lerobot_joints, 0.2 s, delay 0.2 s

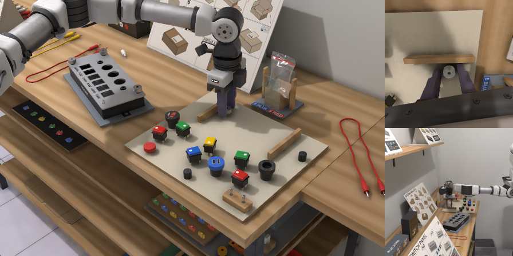R joints -23 95 97 87 84 83 18, 778 -190 28, 0 0 -100, 99 16 0, 33. Torso joints 633. Base. Camera -36 -823 736, 59 54 -60, 66 -75 -4
{"j1.pos": -23.5, "j2.pos": 95.3, "j3.pos": 97.3, "j4.pos": 86.9, "j5.pos": 84.3, "j6.pos": 83.3, "j7.pos": 18.3, "grip.pos": 30, "t1.pos": 632.8, "forward.pos": 0.0, "left.pos": 0.0, "turn_left.pos": 0.0}

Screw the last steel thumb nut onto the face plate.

{"j1.pos": -23.5, "j2.pos": 95.3, "j3.pos": 97.3, "j4.pos": 86.9, "j5.pos": 84.3, "j6.pos": 83.3, "j7.pos": 18.3, "grip.pos": 1, "t1.pos": 632.8, "forward.pos": 0.0, "left.pos": 0.0, "turn_left.pos": 0.0}
